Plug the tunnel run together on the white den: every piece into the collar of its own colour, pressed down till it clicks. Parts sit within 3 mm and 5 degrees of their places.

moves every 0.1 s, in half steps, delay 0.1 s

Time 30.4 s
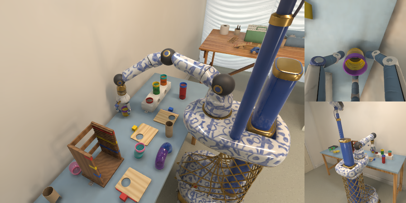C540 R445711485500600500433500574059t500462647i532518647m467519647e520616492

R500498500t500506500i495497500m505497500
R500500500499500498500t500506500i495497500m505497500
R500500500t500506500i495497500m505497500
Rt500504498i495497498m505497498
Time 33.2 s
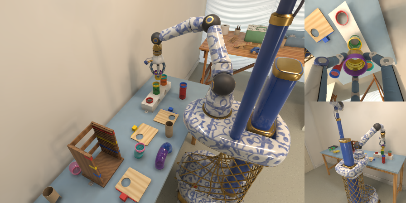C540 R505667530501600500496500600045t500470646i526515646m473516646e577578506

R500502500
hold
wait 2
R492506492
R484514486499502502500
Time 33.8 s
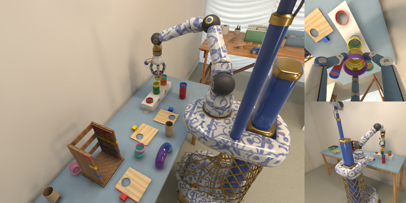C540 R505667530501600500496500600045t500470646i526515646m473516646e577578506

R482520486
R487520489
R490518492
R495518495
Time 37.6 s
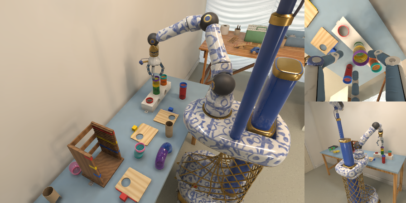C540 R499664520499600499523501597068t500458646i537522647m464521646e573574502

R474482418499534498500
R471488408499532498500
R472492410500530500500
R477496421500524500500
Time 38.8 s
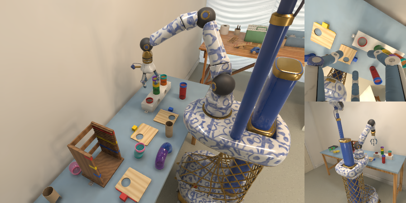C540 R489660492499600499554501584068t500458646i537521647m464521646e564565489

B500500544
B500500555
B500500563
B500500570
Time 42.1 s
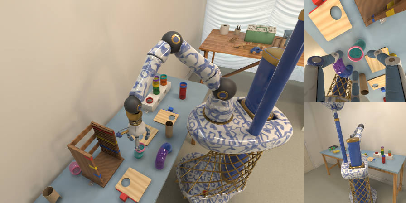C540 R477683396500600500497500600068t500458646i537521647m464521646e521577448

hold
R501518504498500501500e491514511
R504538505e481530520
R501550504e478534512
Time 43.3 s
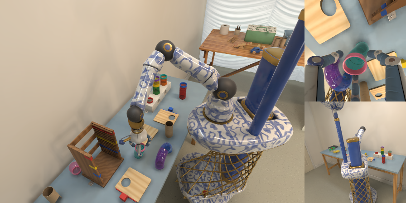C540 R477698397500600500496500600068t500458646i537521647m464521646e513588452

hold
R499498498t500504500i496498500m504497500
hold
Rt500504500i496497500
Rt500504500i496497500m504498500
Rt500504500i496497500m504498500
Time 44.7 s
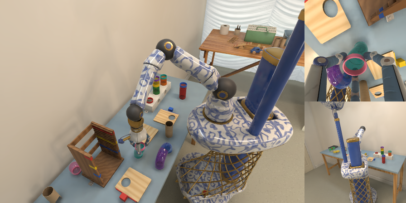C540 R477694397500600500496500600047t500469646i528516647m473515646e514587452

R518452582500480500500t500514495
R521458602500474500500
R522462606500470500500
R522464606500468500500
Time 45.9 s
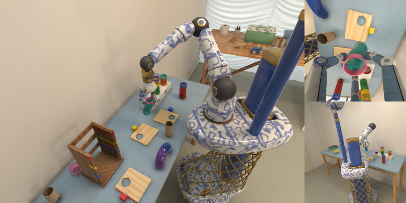C540 R491668460500600499434500575045t500470646i527515646m474515646e559576491

R521462602502462499500i479489491m520491491
R521460602502460499500e555520528
R521460600502460499500e550524526
R521458602502462499500e543522520
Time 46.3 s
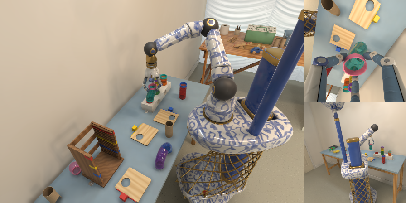C540 R496660482500600499415500553045t500470646i527515646m474515646e573580498

R521456600502462499500e536520517
R521456600502462499500
R521456600502462499500
R519456601502462499500
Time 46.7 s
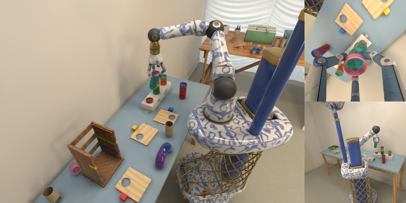C540 R501650504500600498404500526045t500470646i527515646m474515646e582584502

R520460602502462499500
R521472606502464499500
R521484608502466501500e492530517
R519500609504466501500e487536520
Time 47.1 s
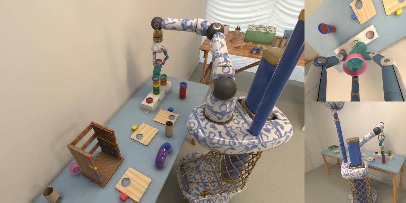C540 R506642527500600498400500499045t500470646i527515646m474515646e584588504

R519516609504468499500
R519530607504470499500
R518540603502470499500e470532510
R514546591504474499500e465526507
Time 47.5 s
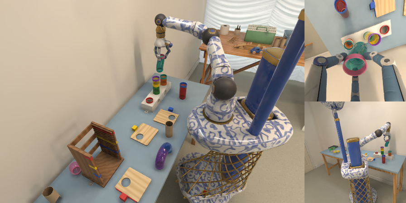C540 R512646550500600498403499475045t500470646i527515646m474515646e580597508

R510548576504480499500
R506542552504488499500
R502536529504494501500
R497524511
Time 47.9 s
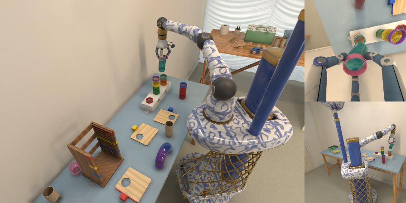C540 R514656564500600499407500463045t500470646i527515646m474515646e574603510

R497512503502500499500
R498504501
hold
R500500500
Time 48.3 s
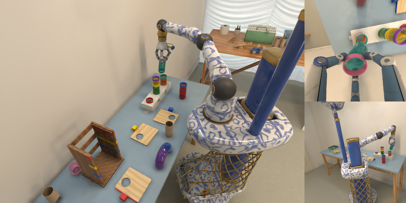C540 R514658565500600499407500463045t500470646i527515646m474515646e574605511

hold
hold
R508506490499500502500
R517512479495500505500
R521514478
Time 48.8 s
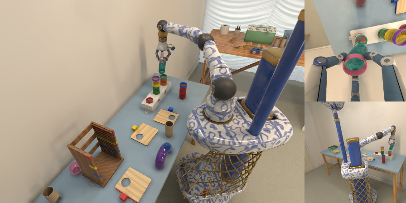C540 R515660564499600499407499463045t500470646i527515646m474515646e575605511

R516516483497500503500i478490491m520491492
R508516490497500503500
R505514495e510498499
R501514498e501492498
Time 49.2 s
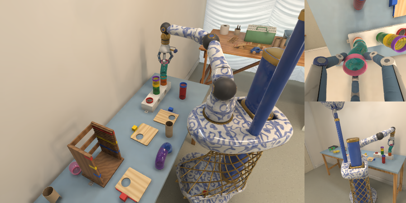C540 R518663560496600497407495463045t500470646i527516646m474515646e583606512

R500516500e499496498
R500518500e502500499
R500518500e502506501
hold
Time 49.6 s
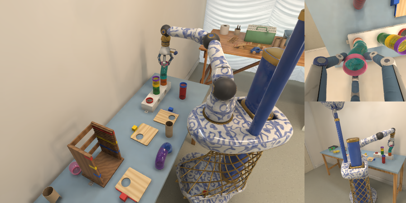C540 R518667560496600496407495463045t500470646i527516646m474515646e583605511

R500504500
hold
hold
R502504499500506500500t500522491i469484483m529486485
R502504499500510500500t500528487i463480476m536482478
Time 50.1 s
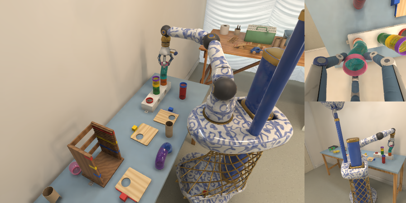C540 R518667560496600496407495463045t500470645i527516646m474515646e584605512

R502512499i462479475m536481477
R499520498m536480477
R499528498t500527487
R500532500i464478477m535479478
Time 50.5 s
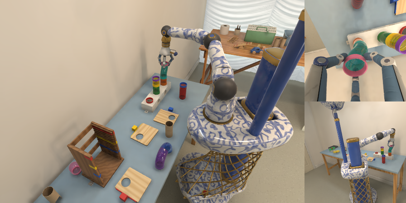C540 R518668560496600497406495467044t500471645i526516645m475515645e584605512

R500532500
R500530500
R500518500
R499504498
R499498498
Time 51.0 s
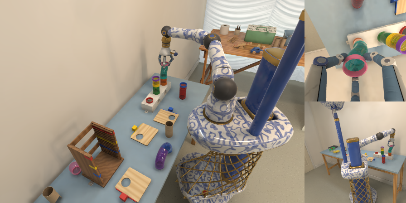C540 R518668560495600497406495467044t500471645i526516645m475515645e584605512

R500496500
R502494499
hold
hold
R502498499t500515494i480488491m519489491
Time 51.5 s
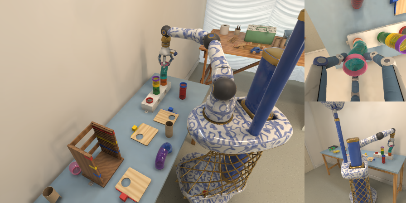C540 R518667560496600496406495467044t500470645i526516645m475515645e584605511

R502500499t500499500i499500500m501500500
Ri501500500m499500500
R500502500t500498500i501501500m499500500
R500502500i501501500m499500500
R499496498t500498500i501501500m499501500
R499476498t500492500i507504500m492504500
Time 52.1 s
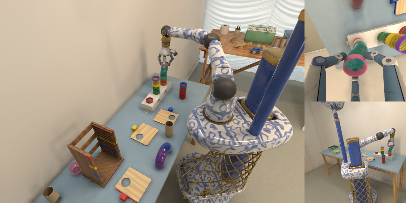C540 R518667560496600497406495467050t500468645i529517646m472516646e584605512

R503456497t500491501m491505501
R519442480t500492501i506503501m491505501
R538440463t500497501m496502501
R555460444m499500500
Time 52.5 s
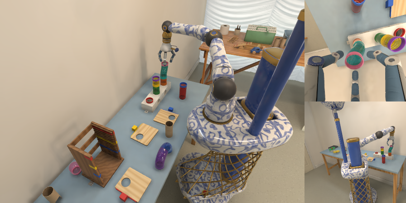C540 R521658557496600497406495467068t500458646i535521646m463521647e586600510

R565488433499500498500m501499500
R568512430501496496500
R567530432503492495500m501500500
R563542433503492495500
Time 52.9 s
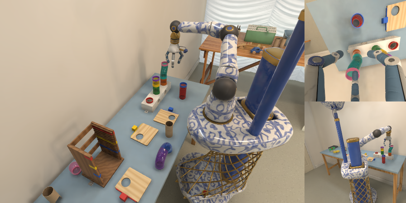C540 R535656543498600499406498465068t500458646i536521647m463521647e603592503

R561552436501494496500e569502473
R555558442e563512479
R547560450
R532556464
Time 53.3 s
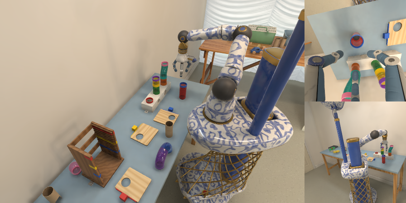C540 R547668530500600500408500462068t500458646i536521647m463521647e619592497

R519548478
R508536492
R501522498
R500510500
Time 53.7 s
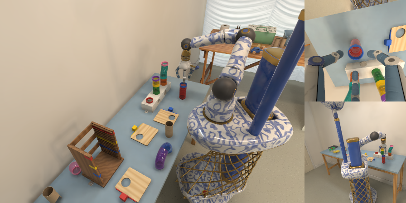C540 R551677526500600500408500462068t500458646i536521647m463521647e623594496

hold
R500500500
hold
R500502500
R498518499
R498538499
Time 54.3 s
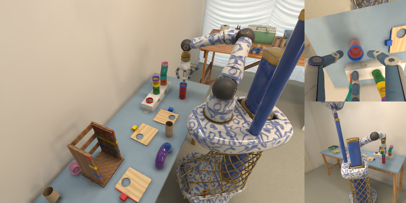C540 R551678526500600500408500462068t500458646i536521647m463521647e623595497

R498550501
R498552499
R498544499e499526513
R500532500
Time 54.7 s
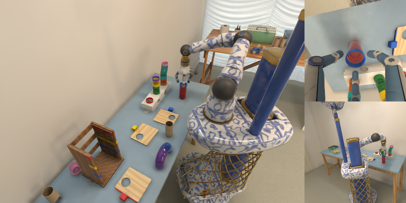C540 R551688526500600499408500462068t500458646i536521647m463521647e622599499

R502520499
R500510500
hold
hold
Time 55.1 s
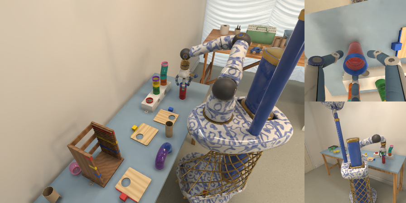C540 R551693526500600500408500462068t500458646i536521647m463521647e622602501

hold
R500500500502500499500t500505500i495497500m504497500
hold
Rt500505500m504497500
R500498500t500505500i495497500m505498500
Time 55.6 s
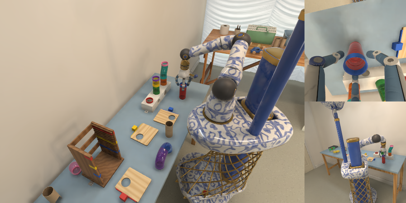C540 R551693526500600500408501462061t500462647i533519647m466520647e622602501

Rt500505500i495497500m505498500
R500498500t500505500i495497500m505498500
Rt500505500i495497500m504497500
Rt500505500i495497500m504497500
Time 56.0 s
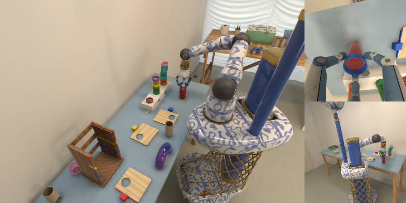C540 R551693526500600500408501462050t500467647i528517647m471517647e622602501

Rt500503499i495497498m505497498
R500496500t500509496i487492494m513493495
R499476498t500515494i480488490m520488491
R495454495t500517494i479488490m521488491
R469444486
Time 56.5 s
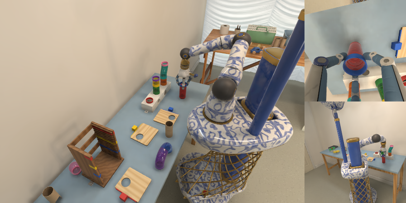C540 R550691526500600500408501462046t500469646i526515646m473516646e622601500

R439442473
R422446465500500500500e448478514
R417450462
R415454461
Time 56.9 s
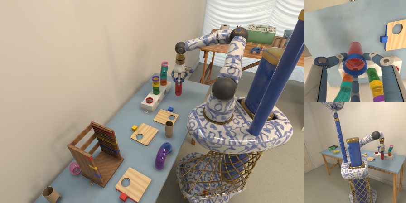C540 R542680522501600501408501462045t500470646i526515646m473516646e615594501

R412454460
R411454462
R411456464
R412456466
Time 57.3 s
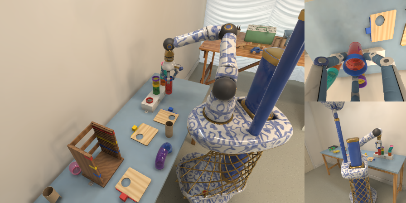C540 R521669513501600501407501462045t500470646i526515646m473516646e599589503

R411460468e422496504
R405472478
R401488487
R411506491
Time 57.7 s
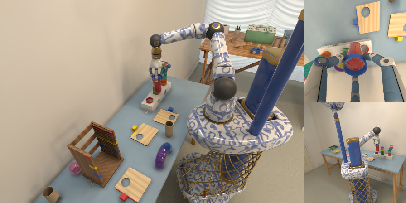C540 R501661507501600501408501462045t500470646i526515646m473516646e581588504

R428522493
R454530498
R477530500
R494522500
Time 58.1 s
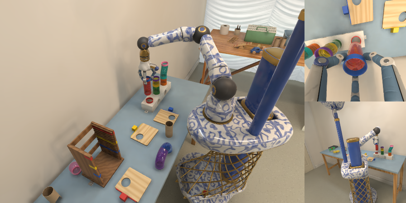C540 R485664505501600501408501462045t500470646i526515646m473516646e565592504

R500512500
R500506500
hold
hold
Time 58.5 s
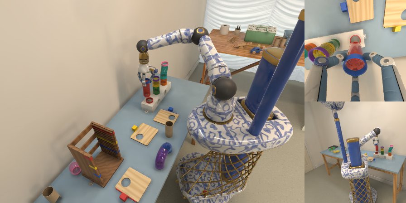C540 R484667505500600501408501462045t500470646i526515646m473516646e564593504

hold
R509506494i481488491
R516514489
R518518489
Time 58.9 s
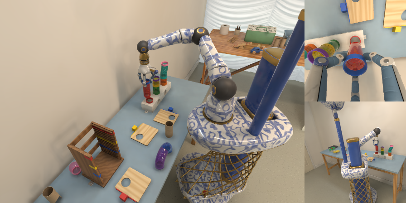C540 R485669504500600501408501462045t500470646i526515646m473516646e564593504

R514520490
R509522494
R505520496
R502518499
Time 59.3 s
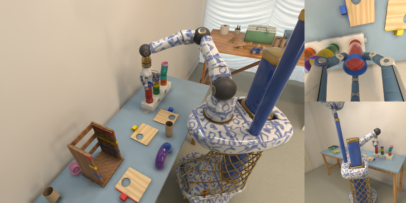C540 R487673503500600501408501462045t500470646i526515646m473516646e567594505

R500518500
R499518498
R499518498
R500510500
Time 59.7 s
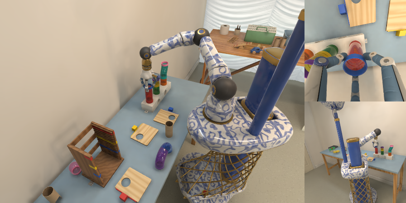C540 R488677502500600501408501462045t500470646i526515646m473516646e566595506

hold
hold
R501514502t500524489i471483484m529483484
R500520500t500530485i464479477m536479477
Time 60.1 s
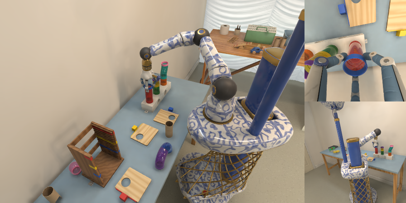C540 R488677502500600501408501462045t500470646i526515646m473516646e566595506

R498526501t500530485i463479476m536478477
R499532502m536478477
R499532502
R499528502
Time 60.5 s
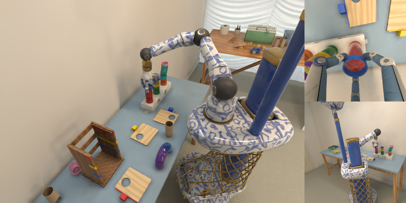C540 R488678502500600502408500462043t500471645i525515645m474516645e566596506

R499516502
R499504502e503508503
R499498502
R499494502
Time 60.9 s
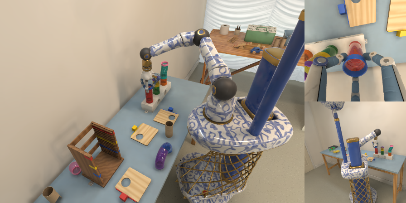C540 R488678502500600501408501462044t500470645i525514645m474516645e566596506

R499492502
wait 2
R499498502t500516494i480489491m520488491
R499500502t500499500i499500500m501500500
Ri501500500m499500500
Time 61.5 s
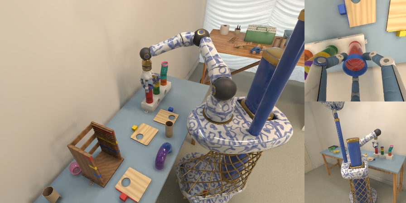C540 R488678502500600501408501462044t500470645i526514645m474516645e566596506

Rt500499500i501501500m499501500
Rt500499500i501501500m499501500
R501496502t500501500i499500500m500500499
R500476500t500494500i505504500m495503500
R501454496t500486500i512508500m489505501
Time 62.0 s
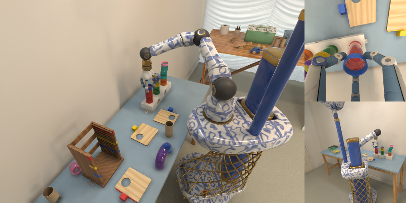C540 R488677502500600501408501462050t500467646i529516646m472517645e566596506

R507442473502492499500t500479500i517511499m486507501
R516446446503484497500t500487500i512507500m488506501
R522466421505480496500t500495500i506503500
R526490406505478495500i500500501
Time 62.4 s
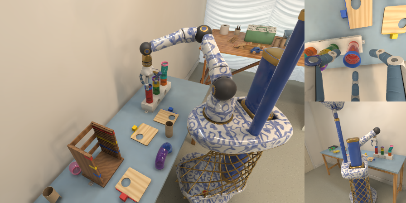C540 R489667497501600503410502457082t500449646i543525646m460523646e568589503

R527508401505476495500e490482486
R527518400505474495500e480490489
R527522401505472495500t500501501e472490487
R529522401504472493500e462490481
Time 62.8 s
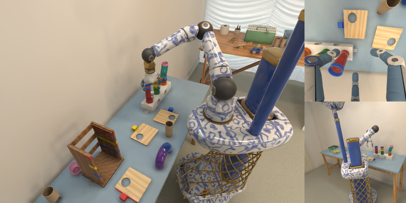C540 R495667476503600508419507442084t500449646i543525647m457525647e566584499

R529522401504472493500e452492478
R527522401504472493500e446494475
R527522401504472491500e436496470
R527524401504472491500e430500463
